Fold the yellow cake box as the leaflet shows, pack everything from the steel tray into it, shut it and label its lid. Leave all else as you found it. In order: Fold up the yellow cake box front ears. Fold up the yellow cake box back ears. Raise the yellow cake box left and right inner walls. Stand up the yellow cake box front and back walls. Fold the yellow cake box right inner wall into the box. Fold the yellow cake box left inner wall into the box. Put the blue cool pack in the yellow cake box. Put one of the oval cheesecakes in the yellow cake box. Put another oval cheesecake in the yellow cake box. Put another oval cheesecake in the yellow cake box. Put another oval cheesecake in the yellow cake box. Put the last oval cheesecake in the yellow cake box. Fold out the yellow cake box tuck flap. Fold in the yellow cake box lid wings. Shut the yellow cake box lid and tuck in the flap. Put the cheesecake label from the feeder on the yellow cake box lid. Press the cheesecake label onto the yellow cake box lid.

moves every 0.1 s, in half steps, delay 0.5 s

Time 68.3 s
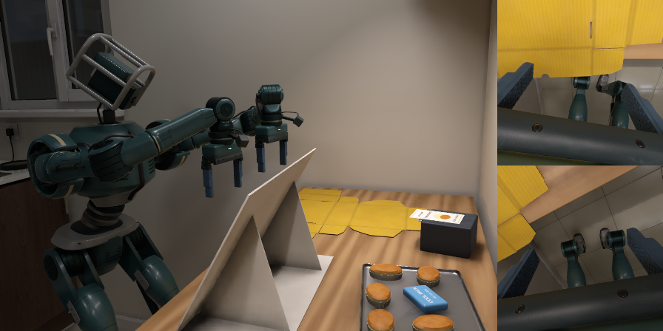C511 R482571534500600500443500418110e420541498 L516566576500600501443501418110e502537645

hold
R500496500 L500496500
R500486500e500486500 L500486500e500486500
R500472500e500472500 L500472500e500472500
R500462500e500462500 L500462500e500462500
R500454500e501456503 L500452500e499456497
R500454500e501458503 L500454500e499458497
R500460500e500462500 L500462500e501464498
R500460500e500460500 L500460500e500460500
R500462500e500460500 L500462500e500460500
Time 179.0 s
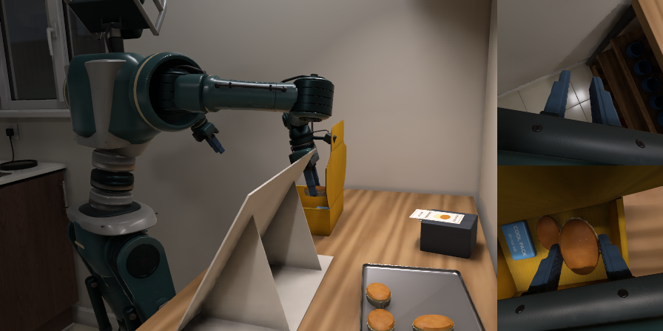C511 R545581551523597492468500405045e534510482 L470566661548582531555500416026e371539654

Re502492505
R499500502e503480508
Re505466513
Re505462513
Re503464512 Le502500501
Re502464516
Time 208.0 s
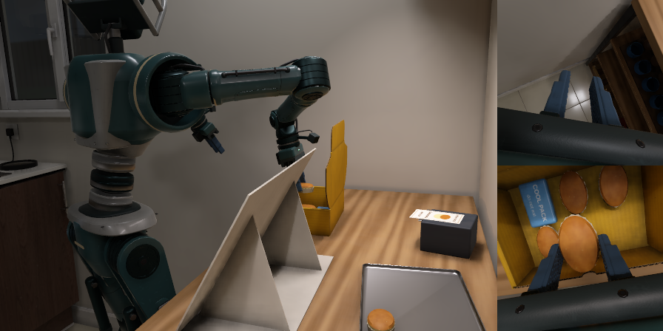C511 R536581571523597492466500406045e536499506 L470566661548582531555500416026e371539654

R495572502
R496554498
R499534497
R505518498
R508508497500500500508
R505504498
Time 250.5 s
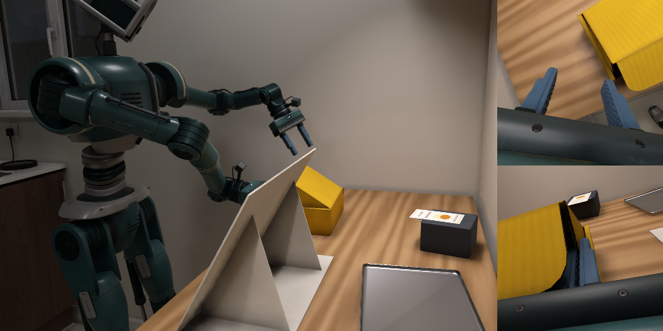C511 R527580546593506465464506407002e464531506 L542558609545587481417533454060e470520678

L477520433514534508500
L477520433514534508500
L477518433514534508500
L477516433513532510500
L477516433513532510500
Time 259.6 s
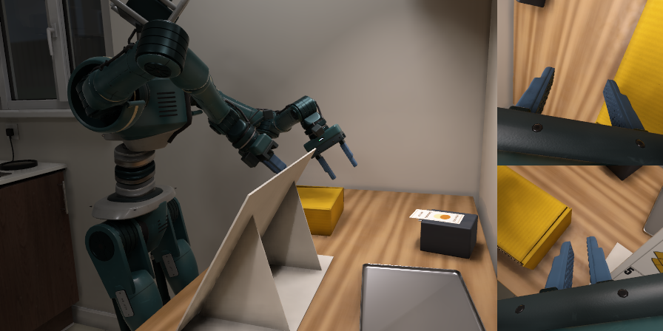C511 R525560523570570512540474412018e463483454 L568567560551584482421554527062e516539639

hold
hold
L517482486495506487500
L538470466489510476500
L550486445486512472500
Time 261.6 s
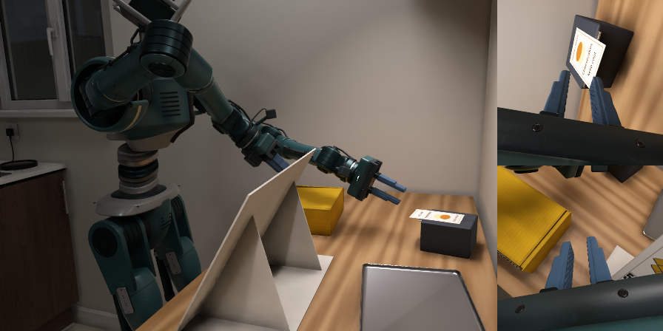C511 R526559523571570512540474412018e465483455 L596577524578537449469593520026e515550616

L516502489
L506494496
hold
L500498500
hold
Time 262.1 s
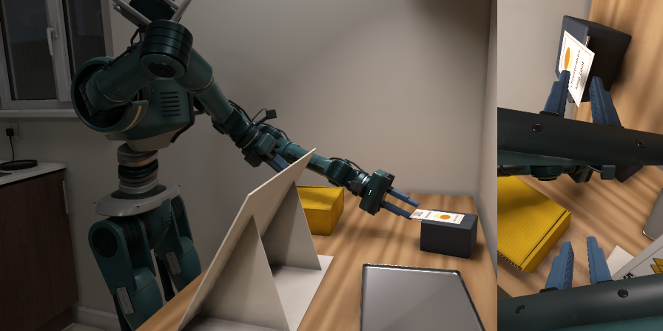C511 R526560523571570512540474412018e465483455 L604585518577537448469593521026e514549603

hold
hold
R503486503491490507482 L499490502
R505472509483484514500 L499472502
R505476509489488510500 L500440500
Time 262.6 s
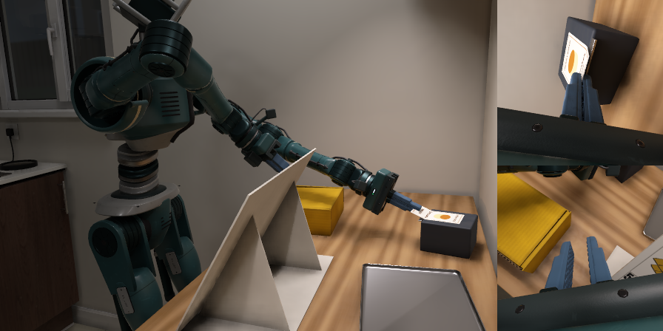C511 R526559523571570512540474412018e465483455 L605584517578537449470593520000e514547600

L497420501
L484412511500498500500
L466418524499494497500
L445442542499492497500
L429468554499492497500e491522577
L420486559499492497500e484526578
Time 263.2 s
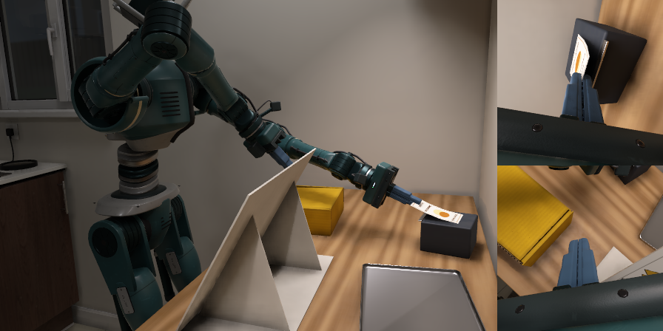C511 R527556524565575511549470418000e465474459 L605578517577537449469593520000e517545603

L418496558499492497500
L417500560499492497500
R501500503497498501500 L419500561497492497500
R512504512490490509500e516488522 L417502560497492497500
R524508521482484516500e529484539 L417502560500492496500
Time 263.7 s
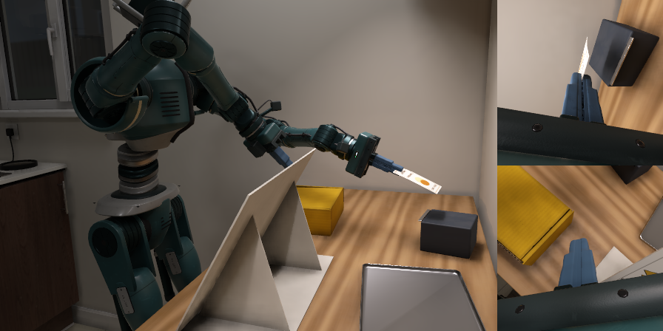C511 R527556524565575512549471418000e465474459 L593560526580536453469593518000e518545620

R528510527481480518500e533478554 L419502561500492496500
R527514529481478518500e534478558 L417502560499492497500
R528514527479478519500e535486561 L416500559499492497500
R526514524479478519500e534494558 L416502558497492497500
R526514524479478517500 L416508558497492497500
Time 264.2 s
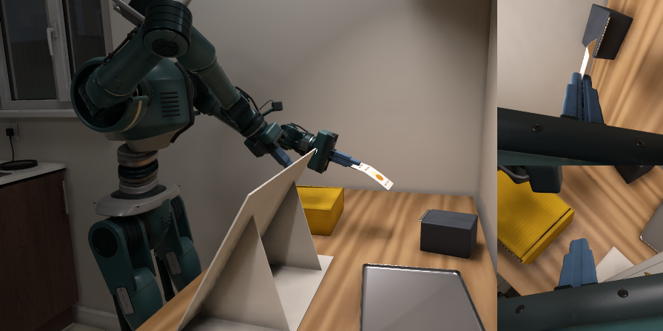C511 R528556525562578511552469421000e466473461 L570559542584533458471594515000e510552638

R526516524479480517500 L420516555499492497500
R525520524479480519500 L437544536500492496500
R521524522479478519500 L459566515500492496500e463524506
R516532518479478517500 L480548502
R510536513482480516500
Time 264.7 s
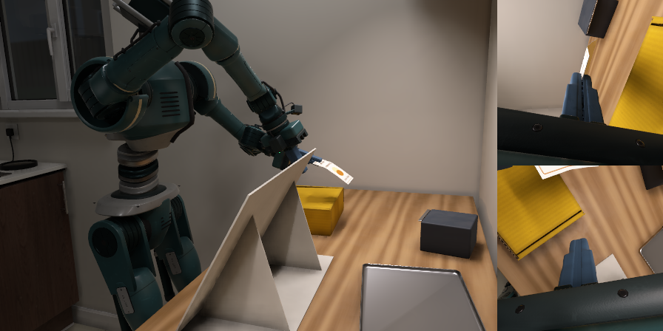C511 R535560532545589506573467440000e476469476 L546559559588530463472595512000e500556653

R503522508489488510500 L500504500
hold
hold
R501500498
R503502503 L500506500
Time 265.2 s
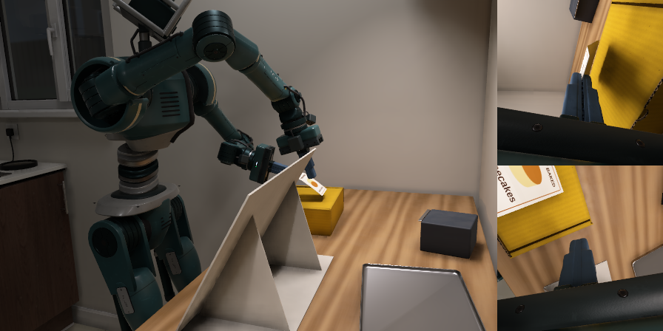C511 R541566539529596495588472462000e485476490 L532569567591527468474596509000e489560658

R516512533 L497540501
R530524567 L496570500
R535534580e527562568 L496564500
R533538575e523578558 L496540500
R523552553e516580544 L498520499500502500500
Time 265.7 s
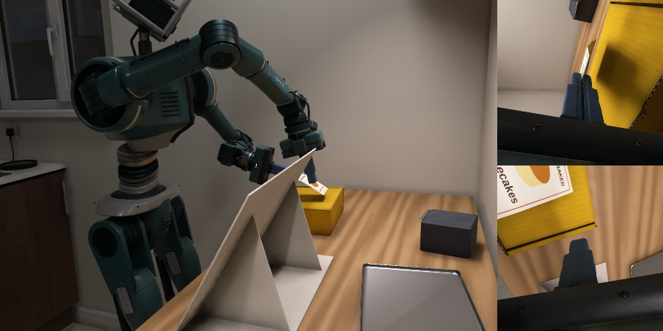C511 R541569540524597492591474468000e487479493 L532569567591528468474596509000e489560658

R513564532e509574530
R506556516e505558518
R503538508e502542510
R503522503e500532500
R501524503500500500500e498524499
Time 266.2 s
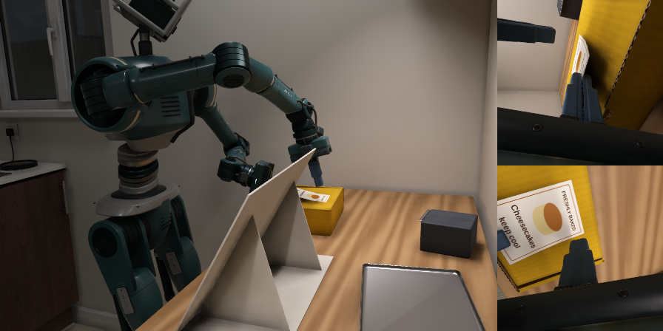C511 R549575556524597492591475468000e492492506 L531582567591527468474596509000e485562659

Re498518499
hold
hold
hold
L500500500499500502514
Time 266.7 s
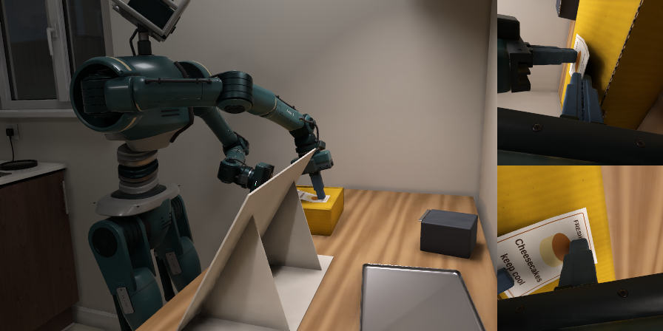C511 R550586560525597491591474468000e493506510 L531583567591527468475596510000e486562659

L500500500499500502513
hold
hold
L499500502
R501524503 L497502503
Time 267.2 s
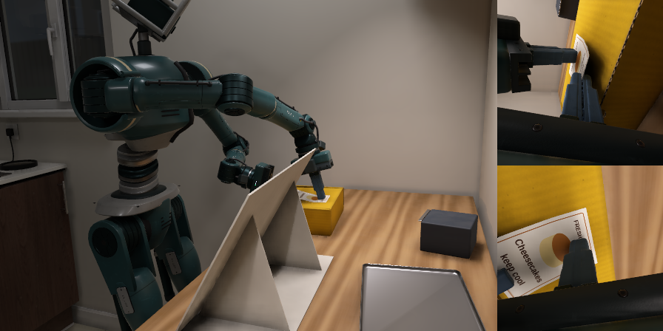C511 R550586560525596491591474468000e493507510 L531583567591527468475596509000e485562659

L492502503
L489502506
L489500506
L484502506
L482502507
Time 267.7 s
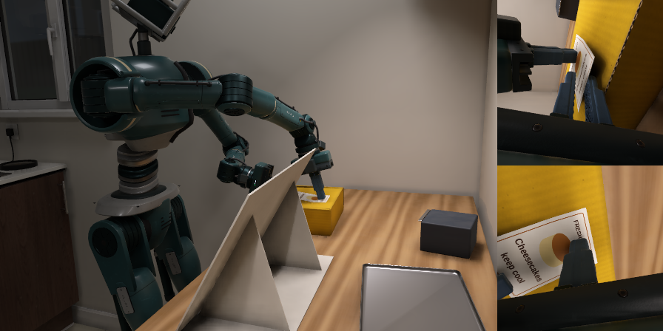C511 R550586560525596491591474468000e493507510 L530583567591528468474596509013e485562659

L478502510
L478502510
L486504507
L497504503502500501500
hold
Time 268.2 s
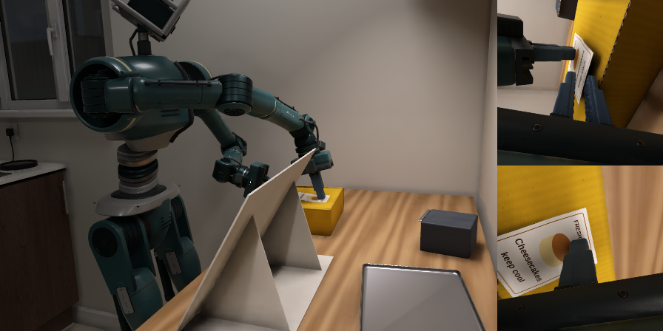C511 R550586560525596491591473468000e493507510 L526583568590528468474596509013e483562660

hold
hold
hold
L504504500
L506504501
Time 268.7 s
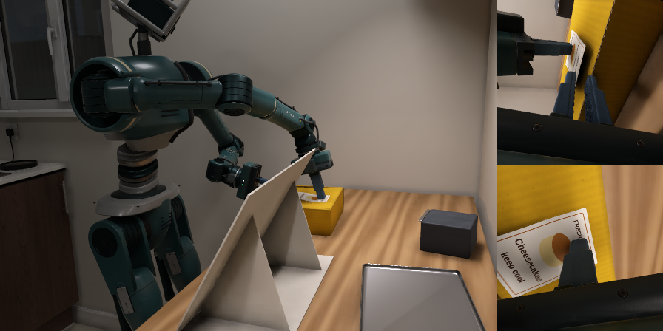C511 R550586560525596491591473468000e493507510 L521582570591528468474596509013e481563662

hold
hold
hold
R501504503 L516482544499488491500e501482522
R498484506 L527462588496476483527e497468542
R475480513 L532454599495470481500e494466543
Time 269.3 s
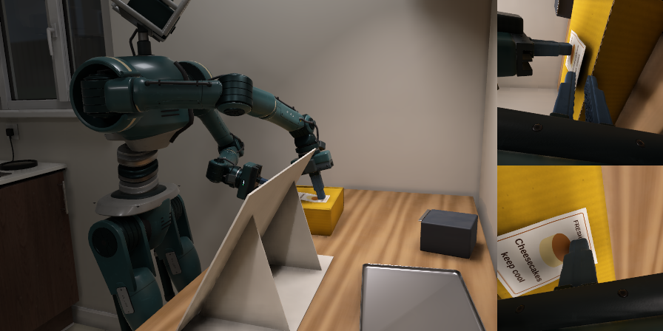C511 R550586560525596491591473468000e493507510 L522583570591528468474596509013e481563662

R451488518 L529452593496468479500e495470533
R462512512 L532450588497468477500
R485530504 L532456581496472479500
R497512503 L520474550497482486500
R494486504 L505492518
R469482511 L499500502500498500500
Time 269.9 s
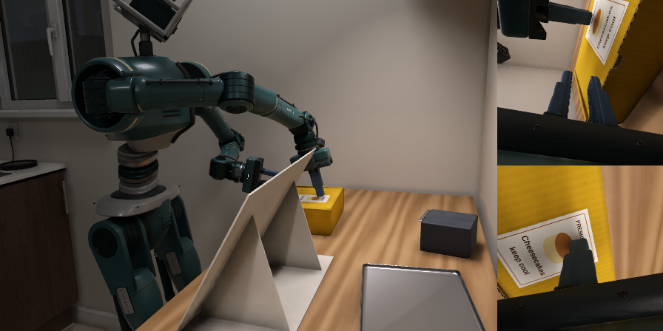C511 R548583562524597491591474468000e493504509 L527576585597518481483598504026e480557669

R447488516e499476493
R459510515e499490502
R482528507
R495522502 L503502499
R500504500
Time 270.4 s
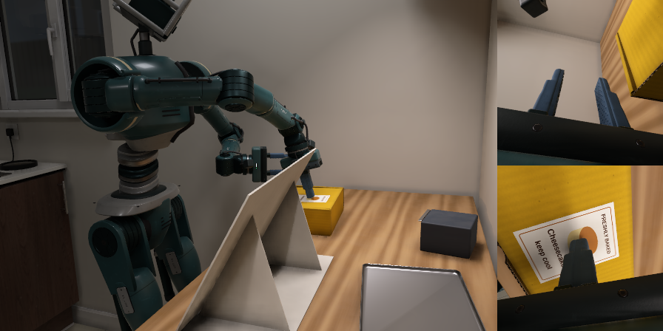C511 R542585564524597491591474468000e493504508 L533567601600503500497600500040e480552674

R500488500
R499466497
R496436489
R490420478500498500540
R479430452500500500540e486446442
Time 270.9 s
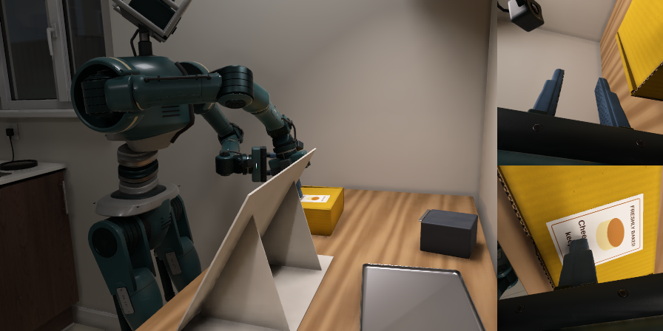C511 R534586566525596491591474468000e493502508 L533567601600504501496600500040e480552674

R470450428502500501540e479450423
R466458418502500501540
R464460417500500500538
R463460419
R467464425
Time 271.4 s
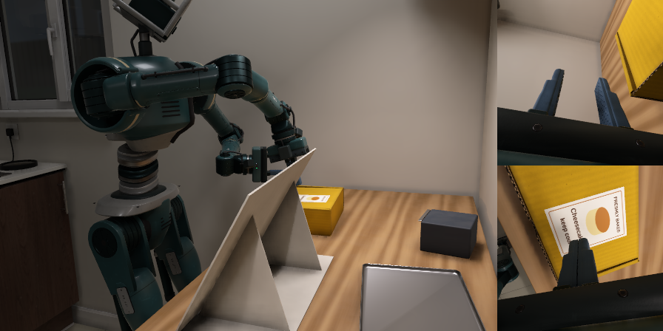C511 R533574564525596491591474469004e492495503 L533567601600503501497600500040e480552674

R479478452e474478460
Re491488490
hold
hold
hold
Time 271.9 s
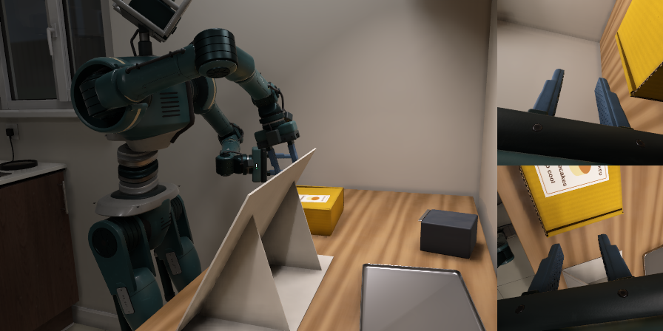C511 R524561543525596492591473469049e484483480 L533567601600504501496600500040e480552674

hold
L498498499
L496498500
hold
L500500500
